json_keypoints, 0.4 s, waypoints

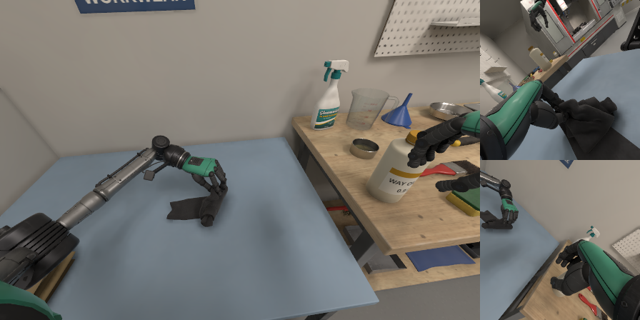R 411 -213 1112, 21 15 -97, 79 55 26, 30, tips 15 24 124, 21 69 125, 4 69 125, -13 70 122, -28 72 109. L 498 196 867, -2 -45 -90, 2 89 -45, 3, tips 16 -34 125, 24 -52 126, 4 -52 126, -13 -47 122, -27 -49 109. Base. Head 14 33. Camera 138 21 1315, 75 20 -63, 24 -97 -3
{"right": {"points": [385.3, -231.4, 1227.7, 391.2, -227.2, 1105.3, 430.8, -199.6, 1118.4], "thumb": [15.1, 24.1, 124.1], "index": [20.8, 69.1, 125.1], "middle": [4.1, 69.2, 125.0], "ring": [-12.6, 69.7, 122.0], "little": [-27.6, 72.4, 109.4]}, "left": {"points": [500.0, 249.2, 974.9, 498.2, 206.1, 862.4, 497.7, 185.5, 872.6], "thumb": [15.6, -34.2, 125.3], "index": [23.7, -52.3, 126.3], "middle": [4.4, -52.3, 126.1], "ring": [-12.9, -47.4, 121.9], "little": [-27.4, -49.0, 109.4]}, "base": [0.0, 0.0, 0.000], "head": [0.244, 0.574]}

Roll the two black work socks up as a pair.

{"right": {"points": [384.6, -230.8, 1228.6, 390.7, -227.1, 1106.2, 430.4, -199.4, 1119.3], "thumb": [15.0, 23.7, 124.4], "index": [20.5, 69.7, 125.2], "middle": [4.2, 68.7, 125.3], "little": [-27.4, 73.0, 109.4]}, "left": {"points": [492.4, 283.4, 969.0, 495.7, 225.3, 863.6, 496.9, 208.7, 874.7], "thumb": [18.1, -62.2, 114.3], "index": [19.7, -35.8, 119.0], "middle": [4.8, -44.4, 121.9], "ring": [-12.8, -47.0, 121.8], "little": [-27.0, -49.2, 109.3]}, "base": [0.2, -0.1, -0.001]}
